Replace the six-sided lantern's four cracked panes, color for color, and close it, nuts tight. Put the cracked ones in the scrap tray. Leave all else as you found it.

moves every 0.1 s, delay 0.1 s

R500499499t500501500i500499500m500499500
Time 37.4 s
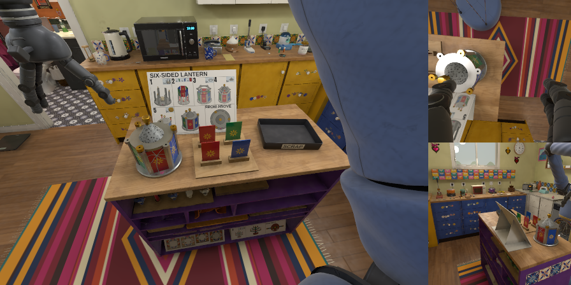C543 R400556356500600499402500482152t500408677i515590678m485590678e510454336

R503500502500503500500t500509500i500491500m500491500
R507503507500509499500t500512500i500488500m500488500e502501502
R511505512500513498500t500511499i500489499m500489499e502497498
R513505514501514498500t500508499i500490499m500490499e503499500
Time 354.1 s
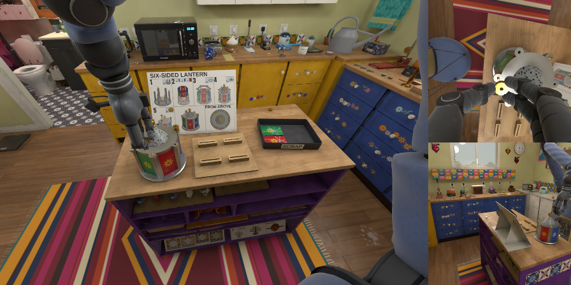C543 R447584343500599512478488597012t500482676i515518677m485516677e544441332

R500519500499500501500
R499510498
hold
hold
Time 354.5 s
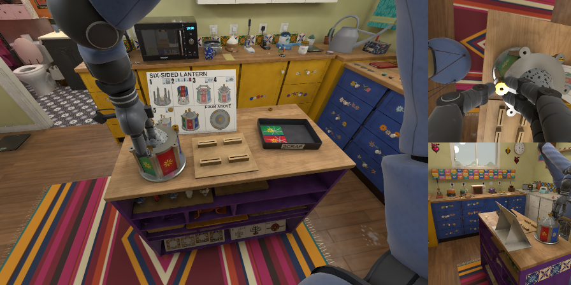C543 R447590343499599511478489597012t500482676i515518677m485516677e542444334

hold
hold
hold
R499499500
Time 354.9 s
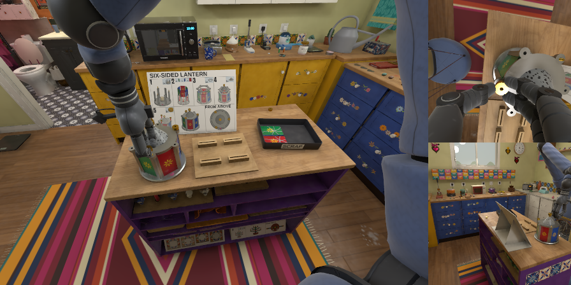C543 R447589343499599511478489597012t500482676i515518677m485516677e542444335

R499499500
hold
hold
R501503498
R503506497
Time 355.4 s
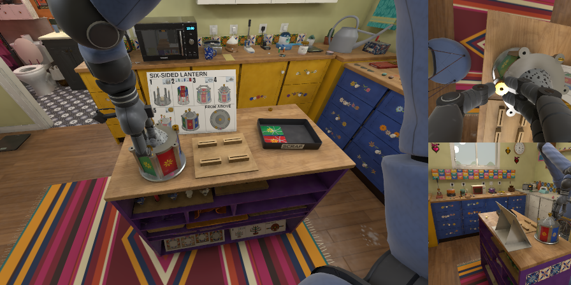C543 R447590343499599511478489597012t500482676i515518677m485516677e542444335

R502506498
R500504499
R499504499
R499503498
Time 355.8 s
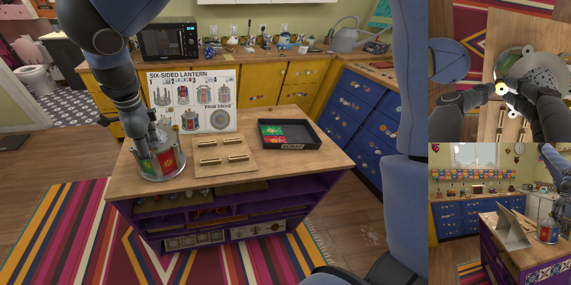C543 R448593343499599511478489597012t500482676i515518677m485516677e542445337

hold
Rt500506498m500495498
Ri500494498
Ri500493498
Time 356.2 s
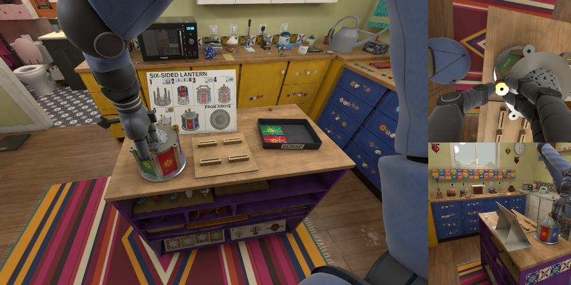C543 R448593343499599511478489597012t500483676i515518678m485516677e542446337

R499500499t500506498
R499501500500501500500e497500500
R498502500500504500500e497502501
R498502500500521502500e499507507
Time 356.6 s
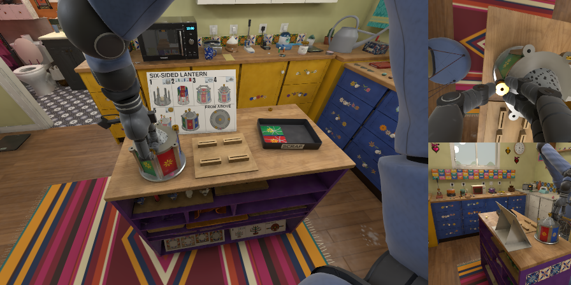C543 R448594343499599511479489597012t500483676i515518678m485517677e541446336

R498501500500539505500
R497501500500546505500
R497501499500547505500e500511511
R497501499500547506500
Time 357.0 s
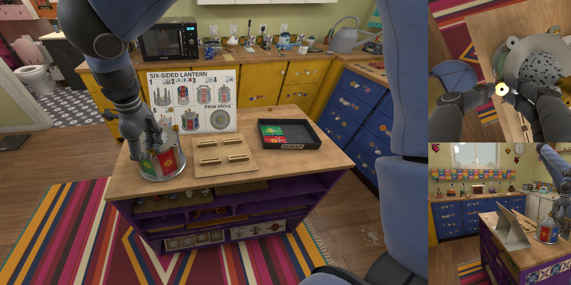C543 R447594343499599511536490593012t500483676i515517678m485517677e542449341

R498501500500547506500e502511511
R498501500500548505500
R498501500500548505500
R498501500500548506500e501511510
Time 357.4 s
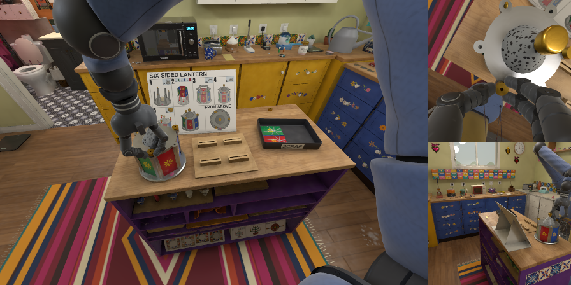C543 R447594344499599512589495545012t500483676i515518678m485516677e543454345

R498501500500548506500
R498501500500548505500
R498501500500548505500e500511510
R499501500500547506500
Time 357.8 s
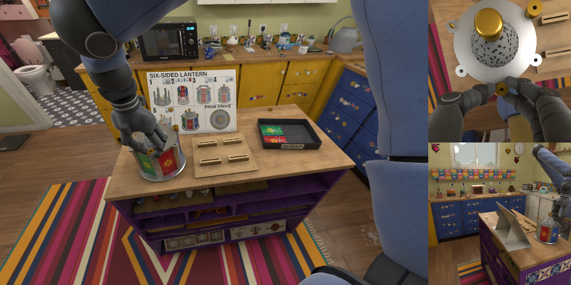C543 R446594344500599512596503474012t500483676i515517678m485516677e543458349

R499501500500547506500e502511510
R499501500500548506500
R499501500500548505500
R499501500500548505500e502512510
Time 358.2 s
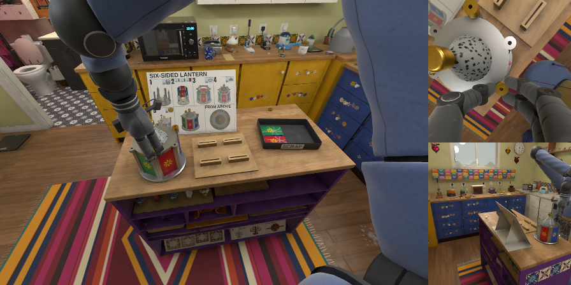C543 R447594345500599512554510416012t500482676i515517677m485516676e544462353

R499501500500548506500
R499500500500548506500i500496499e503511509
R499501500500548506500
R499501499500548506500
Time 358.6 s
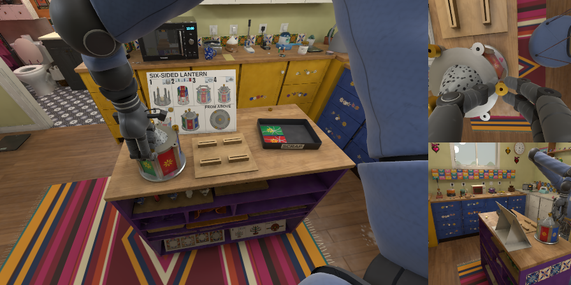C543 R447594345501599511483511402012t500482676i515517677m485516677e545467356

R500501499500547505500e503511508
R500501499500547505500
R499501499500548506500e503511507
R500501499500548506500
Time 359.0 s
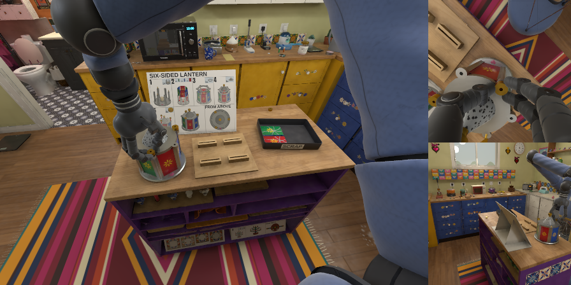C543 R448594345500599511422507438012t500481676i515516677m485515677e547470359

R500501498500547505500
R499501498500546505500e502511508
R499501498500545505500
R499501498500546505500e502511507
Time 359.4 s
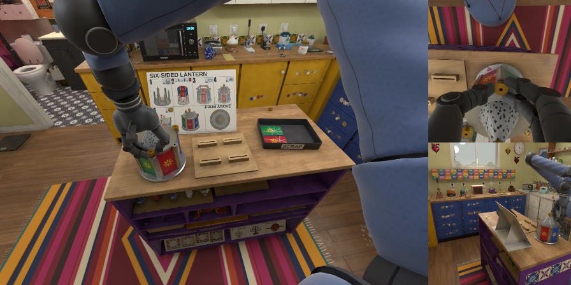C543 R448594344500599510400499505012t500482676i515516677m485515677e548475362

R498501498500544505500
R499501498501528504500
R499501499501510501500
R498501499500502500500
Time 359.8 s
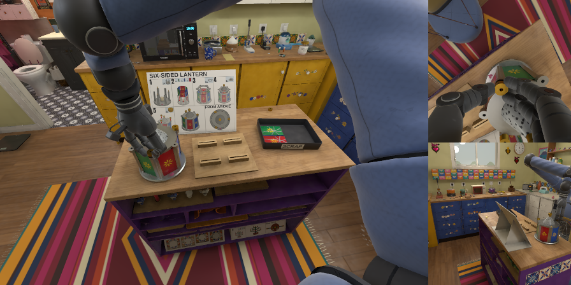C543 R448594344499599511415494553012t500482676i515517677m485516677e548477364

hold
Rt500506498i500497499m500497499
R499500499t500502500i500499500m500499500e501495497
R498499499500499500500t500499500i500501500m500501500e501487492
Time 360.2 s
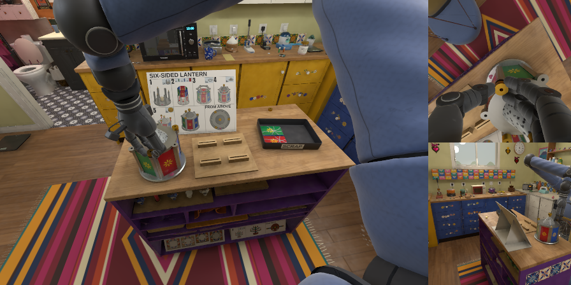C543 R448594344499599510416494553012t500482676i515517677m485516677e548476363

R499497499500487498500t500498500i500502500m500502500e500481487
R499495499501473497500t500497500i500503500m500503500
R499494499501467497500t500497500i500504500m500504500e502489493
R500493500500463496500t500495499i500505500m500506500e502489493
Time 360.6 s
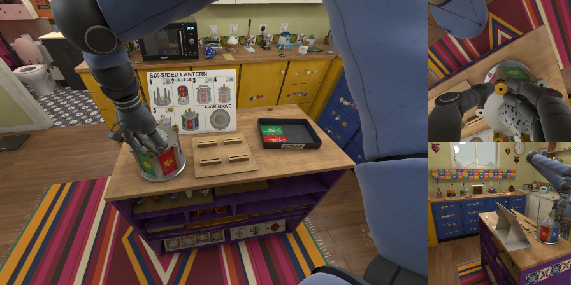C543 R448593344500599511404497528018t500478677i515519677m485519677e548468358

R499492500500458495500t500496500i500504501e501489492
R499493500501455494500m500503501e500490492
R499496499501454494500e499491493
R498498499500454494500i500501500e498491493
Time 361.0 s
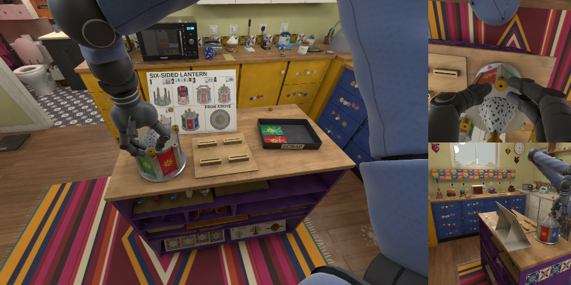C543 R448590344500599511407504464027t500474677i515524678m485524678e547463354

R498499500500456495500
R498499500500457495500
R499499500501457495500e499500500
R498499499501456495500
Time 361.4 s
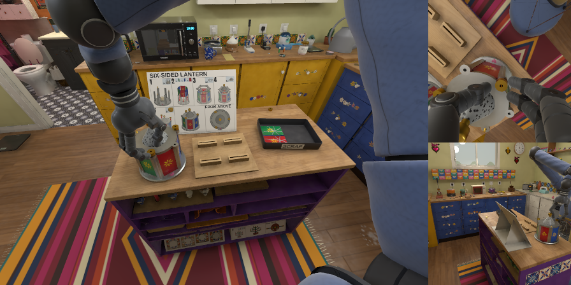C543 R447590345500599511452510413028t500474677i515524678m485524678e547461352

R498499499500455494500
R498498499500454494500e497491492
R498499498501453495500
R498499498501452495500e498491492
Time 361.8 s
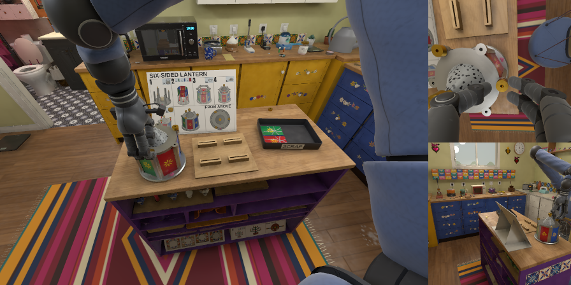C543 R447590345501599512521511403028t500474677i515524678m485524678e545458349

R499499499501453494500
R498499498500453494500e498492492
R498499497500452494500
R499499498500452495500e500492492
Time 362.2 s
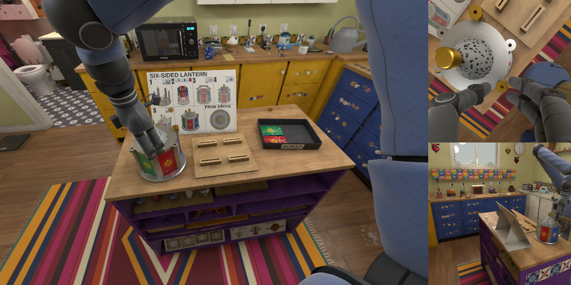C543 R446590344500599512582507443028t500474677i515524678m485524678e544453345

R499499498500453495500
R499499498501453495500
R500499498501452494500e499492491
R500499497500452494500
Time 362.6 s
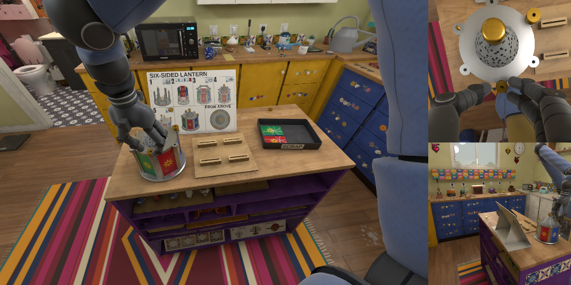C543 R446590344499599513599499513028t500474677i515524678m485524678e543449340

R499499497500453495500e499491491
R500499498500454495500
R501500498500454494500
R501503498501453494500e496494492
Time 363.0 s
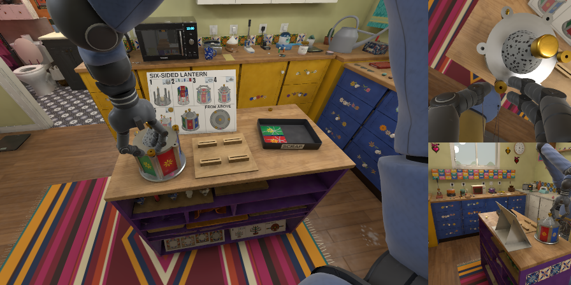C543 R447590344499599512564492576028t500474677i515524678m485524678e542445336

R500505499501453495500
R500505498500453495500e495496494
R501506499500453494500e493495493
R500505499500461495500e494497495
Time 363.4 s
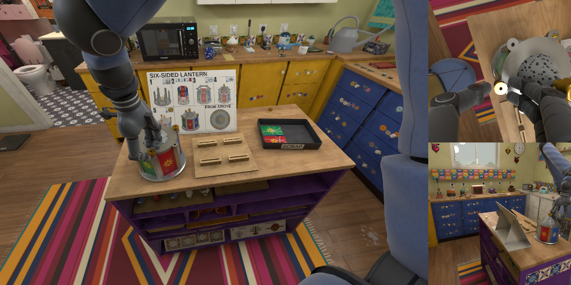C543 R447593343499599511496489599028t500474677i515524678m485524678e539442332

R499502499500481498500
hold
R500499499500500500500
hold
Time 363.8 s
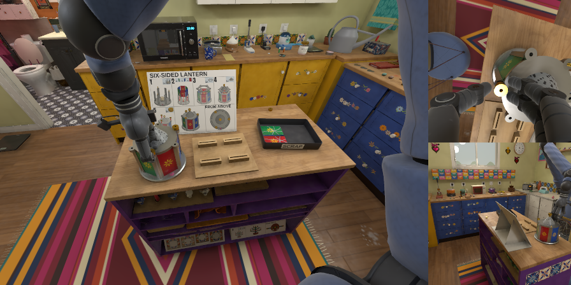C543 R448594344499599511470489595028t500474677i515524678m485524678e539442332

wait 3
R499499498
hold
hold
Rt500503500i500497500m500496500
Rt500505500i500495500m500495500
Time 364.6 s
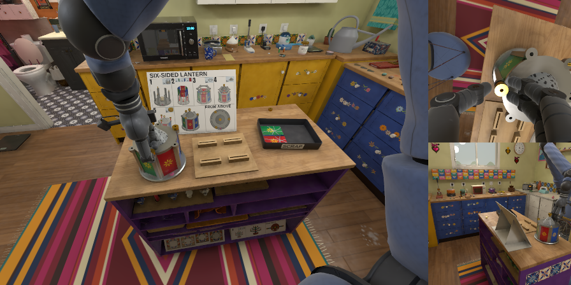C543 R448594343499599511470489595027t500474677i515524678m485523678e539442332

R498499498t500505500m500495500
R498499498500503500500t500505500i500495500m500496500
R499499499500520502500t500503499i500498499m500497499
R499499499500537505500t500507497i500495498m500493497e504508510
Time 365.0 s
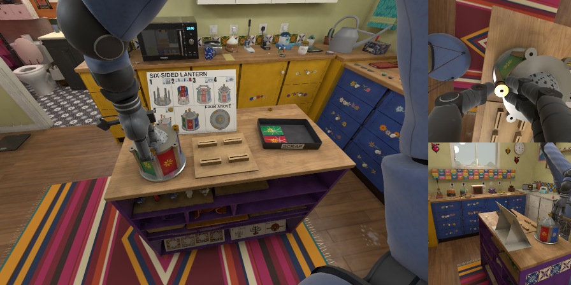C543 R447594343499599511483489598016t500480676i515518678m485520679e539443333

R498499499500545506500t500508497i500495498m500492497
R498499499500546505500t500509496i500494498m500491497
R498499499500546505500t500511495i500492497m500490496e502509511
R498498499500547505500i500493497
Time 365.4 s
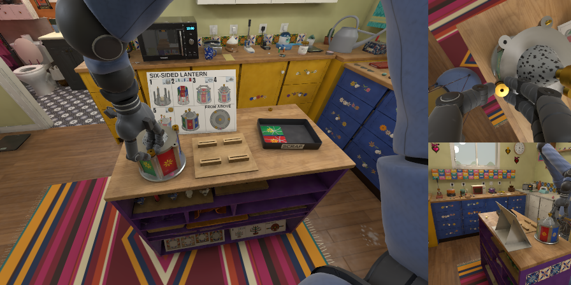C543 R447594343499599511551491585012t500482675i515516677m485518677e540446337

R498498499500547506500t500512496i500492498m500489497
R498498499500547506500i500491497e504510511
R499498499500548506500
R498499499500548506500i500492497m500490497e501510510
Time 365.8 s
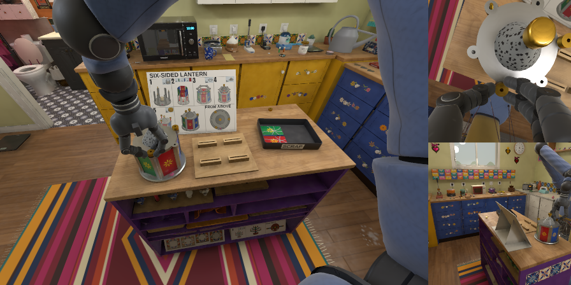C543 R447594344499599512596498528012t500482676i515516677m485517678e542451342

R498499499500548505500t500509496i500494498m500492497
R499498499500547505500t500507497i500496498m500494498e502510510
R499499499500548506500t500506498i500497499
R499499499500548506500t500505498m500495499e504511511
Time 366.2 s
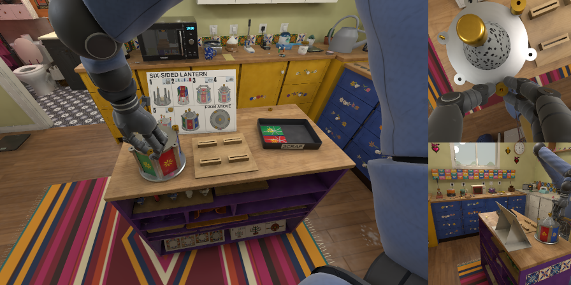C543 R447594344500599513590506456012t500482676i515516677m485517677e542455346

R499499499500547506500
R499499498500548506500i500497499m500496499e503510510
R499499498500548506500
R499499499500547506500i500498499m500497499e503511509
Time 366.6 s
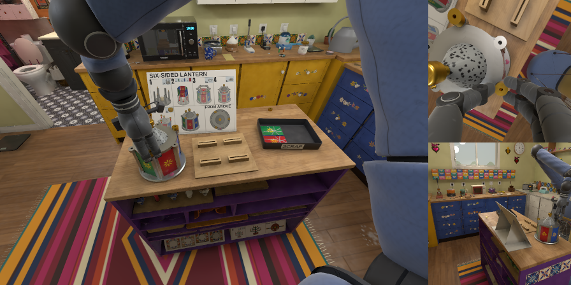C543 R447594344500599512536511407013t500481676i515516677m485517678e544459350

R499499498500547506500
R499499498500546505500e503511509
R499499498500546505500
R499499498500546506500t500508497i500497500m500496499e504511509
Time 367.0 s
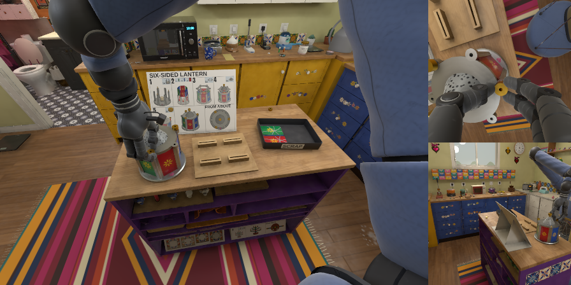C543 R447593344501599512464511407013t500481677i515516676m485517678e545463354

R499499498500546506500t500509497m500495499
R499499497500545505500e504511510
R499500498499545505500t500508497m500496499e504510508
R499500497500546506500t500507497i500499500m500498499
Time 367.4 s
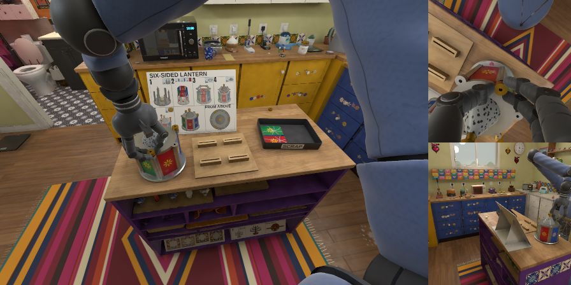C543 R448594344500599511412505453012t500481677i515515677m485516678e546468357

R499499497500546506500t500505498m500499499
R499500497500545505500i500500501e503510508
R498500497500545505500
R498500497500546505500t500505498i500499499e502510507
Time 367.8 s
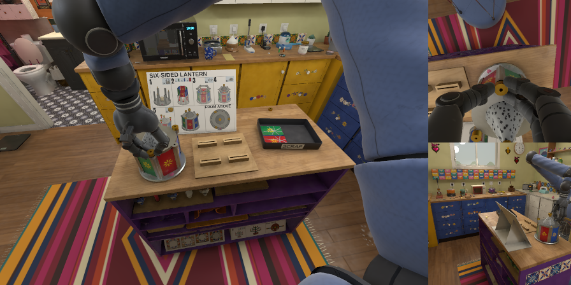C543 R448594344500599511403497522013t500481676i515516678m485517678e547472360

R498500497500537505500
R498500498500518502500
Rt500506498i500497499m500496499
R498499498500500500500t500508497i500495498m500494498
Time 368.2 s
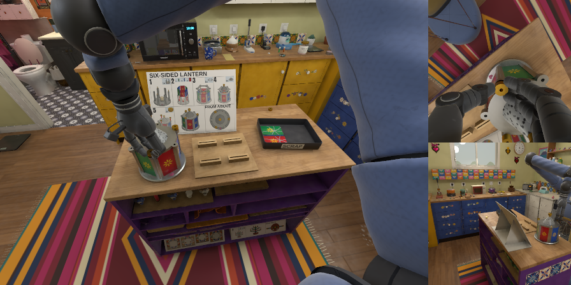C543 R448594343500599511416494554013t500482676i515516677m485517678e547474361

Rt500509497
Ri500495499
Rt500504498i500498499m500497499
R498498498t500500499i500499500m500499500
R498496499500490499500t500498500i500502500m500501500
R499494499500472497500t500498500i500503500m500503500e502492495
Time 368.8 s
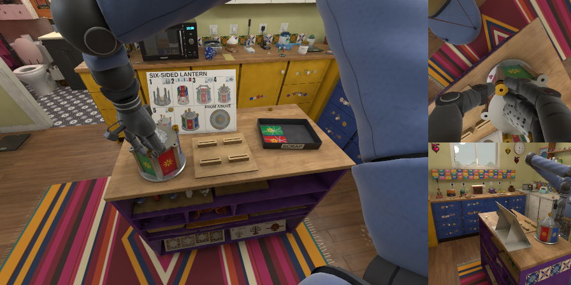C543 R448593343500599511415494552014t500481676i515516677m485518678e547473361

R499493499501459495500t500497500i500504500m500504500e502488493
R499493499501454495500t500496500i500505500m500506500e501489492
R499493500500454494500i500505501e502489492
R500494501500455494500t500497501e501490493
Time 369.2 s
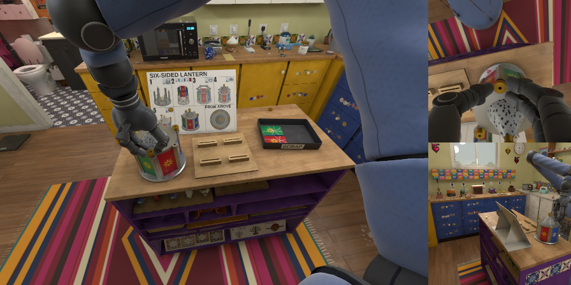C543 R448591344500599511400501492023t500476676i515521677m485523678e548467357

R499496500500455495500e500491494
R498498500500454495500i500502500e499492494
R498499500501454494500i500501500
R498499499501454494500
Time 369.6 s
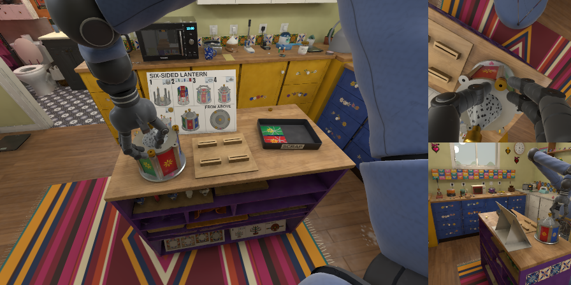C543 R447590344500599511430508430028t500474677i515524678m485524678e547463354

R499499499500454494500e499492493
R499499499500455495500
R498498499501454495500e499491493
R498499499501453495500
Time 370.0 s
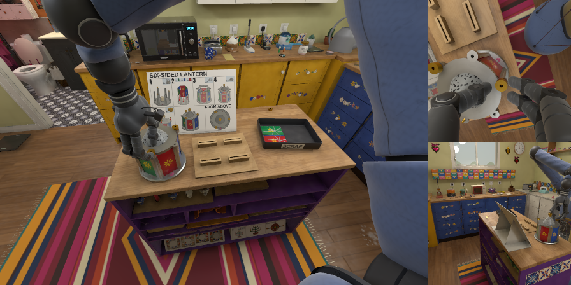C543 R447590344500599512494512401028t500474677i515524678m485524678e546459350

R498499498500453494500e497491492
R498499498500452494500
R498499498501452495500e498491491
R499500498501453495500
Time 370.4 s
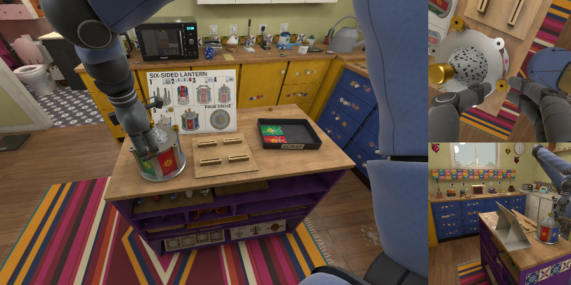C543 R447590344500599512563509423028t500474677i515524678m485524678e544454346

R498498498500452494500e498492492
R499499498500452494500
R499499498500453495500e499492492
R500499498501453495500
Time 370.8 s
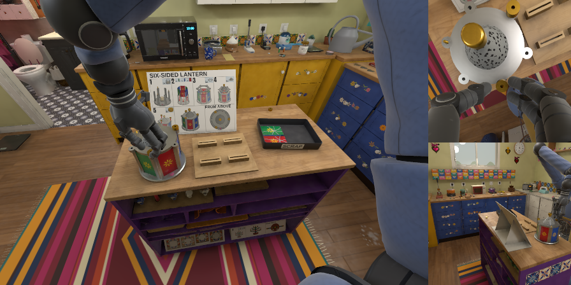C543 R446590344500599512599502486028t500474677i515524678m485524678e543450342

R500499497501452494500
R499499497500452494500e498492491
R499499498500453495500
R500499498500454495500
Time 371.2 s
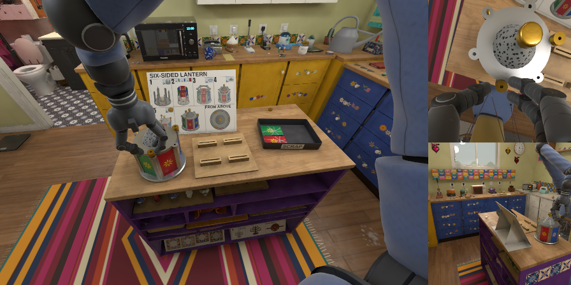C543 R446590343499599512582494556028t500474677i515524678m485524678e542446338

R501501498500454494500e497493491
R500504498501453494500
R500505498501452495500
R501506499500453495500e495495494
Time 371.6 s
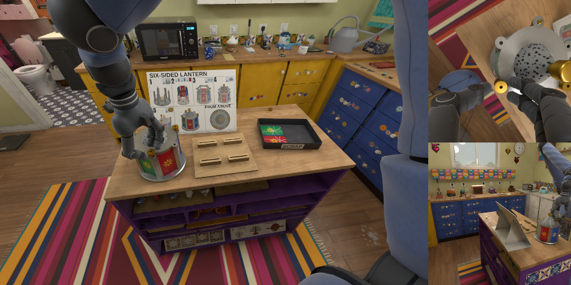C543 R447591343499599512523489597028t500474677i515524678m485524678e540443334

R501506500500455494500
R500503499500471496500
R499501499500490499500
R499499499
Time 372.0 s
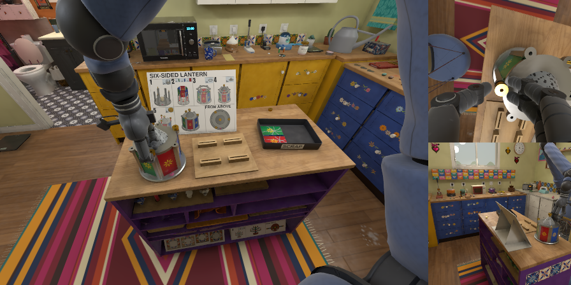C543 R447594343499599511470489595028t500474677i515524678m485524678e538442332

hold
Rt500504500i500497500m500496500
Rt500506500i500495500m500495500
Rt500506500m500495500
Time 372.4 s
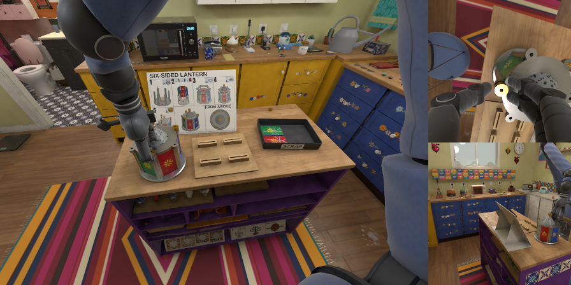C543 R447594343499599511470489595024t500476677i515523678m485523678e538442332

R500499499t500504500i500495500m500495500
R500499499500502500500t500504498i500498499m500496498
R499499499500518502500t500507496i500496498m500494497
R498499499500536504500t500504498i500499499m500497499e503508509
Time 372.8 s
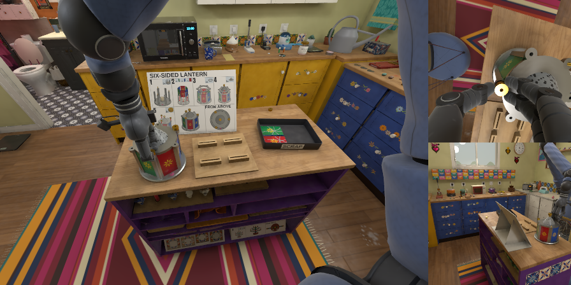C543 R447594343499599511475489596014t500481676i515518677m485519678e539443333

R498499499500544505500i500499500m500497499
R498498499500546505500t500506498i500497499m500495498e503509511
R498499499500546506500t500509496i500495498m500493497
R498499499500546506500t500510496i500493497m500492497e503509511
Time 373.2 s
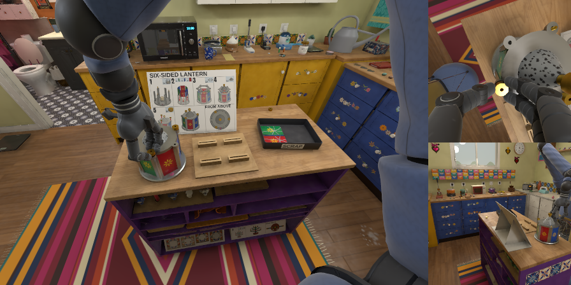C543 R447594343499599511542490590013t500482676i515517677m485518677e541446337

R498498499500548506500t500512495i500492497m500491497
R498498499500548505500t500513495i500491497m500490497
R498498500500547505500e502510510
R499498499500548506500i500491497m500489497
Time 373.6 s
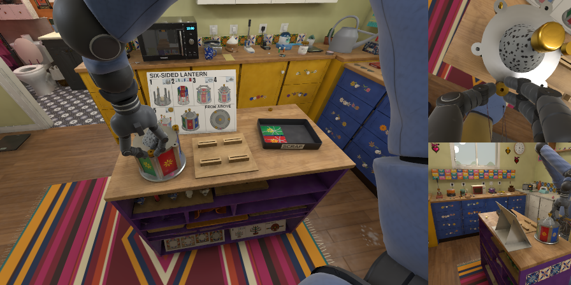C543 R447594344499599512592496539011t500483675i515516677m485517677e541450341

R499498499500548506500m500490497e503510511
R499499499500547506500t500511495i500492497m500492497
R499499499500547505500t500510496i500494498m500493498e502510510
R499499499500548506500
